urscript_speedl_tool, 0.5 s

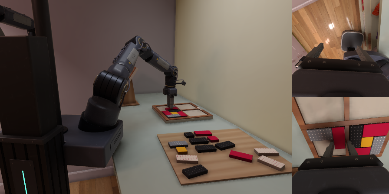R 155 383 1280, 0 100 0, 24 0 -97, 43. L -590 123 1153, 0 100 0, 99 0 -14, 110. Base. Camera 436, 0 25 97, 100 1 0

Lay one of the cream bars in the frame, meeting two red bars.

speedl(in_tool([0.042, 0.200, -0.042, 0.00, 0.00, -0.51]), a=5) # right
rq_move(143) # right
speedl(in_tool([-0.001, 0.000, 0.000, 0.00, 0.00, 0.00]), a=5) # left
rq_move(0) # left
set_base([0.000, 0.000, 0.000])
